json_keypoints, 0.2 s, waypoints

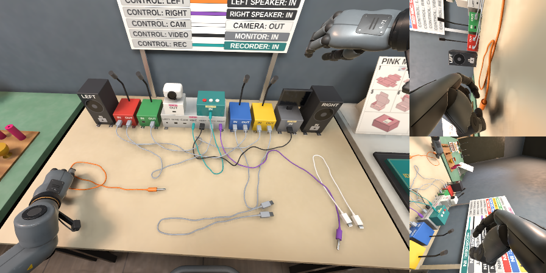R 554 -268 394, 72 -2 -69, 27 93 26, 11, tips 16 27 123, 25 65 125, 6 44 74, -13 41 67. L 405 491 19, 29 68 -67, -96 19 -22, 11, tips 17 -27 107, 26 -66 109, 6 -44 75, -13 -40 67. Base. Head 0 50. Camera 127 0 600, 64 0 -77, 0 -100 0
{"right": {"points": [466.8, -265.8, 476.5, 549.6, -282.1, 389.8, 557.9, -253.7, 397.8], "thumb": [16.5, 27.2, 123.4], "index": [25.1, 64.7, 125.2], "middle": [5.6, 44.0, 74.5], "ring": [-13.1, 40.6, 66.8]}, "left": {"points": [370.5, 408.8, 99.3, 390.5, 493.6, 15.4, 419.9, 487.9, 22.2], "thumb": [17.4, -27.5, 107.2], "index": [25.7, -65.7, 109.2], "middle": [5.6, -43.6, 74.7], "ring": [-13.1, -40.1, 66.8]}, "base": [0.0, 0.0, 0.000], "head": [-0.001, 0.874]}

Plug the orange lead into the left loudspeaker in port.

{"right": {"points": [466.8, -266.2, 476.4, 549.6, -282.5, 389.7, 557.9, -254.1, 397.7], "thumb": [16.6, 27.1, 123.4], "index": [25.4, 64.8, 125.2], "middle": [5.6, 43.8, 74.3], "ring": [-13.3, 40.7, 66.0]}, "left": {"points": [371.5, 408.9, 88.9, 391.7, 493.6, 4.9, 420.9, 487.9, 11.7], "thumb": [17.4, -27.3, 107.2], "index": [26.0, -65.2, 109.3], "middle": [5.6, -43.7, 73.9]}}
